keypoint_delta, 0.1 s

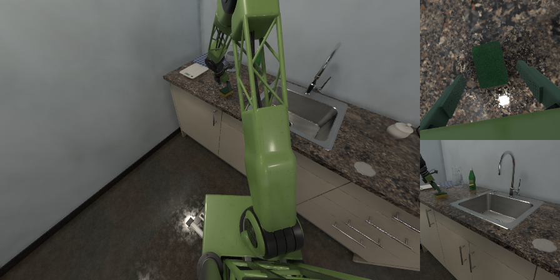R 107 592 910, 33 90 29, 65 0 -76, 98. Base. Camera 1569, 0 81 59, 100 0 0

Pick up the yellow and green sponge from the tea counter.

R508521507503500496497500504 B500500500
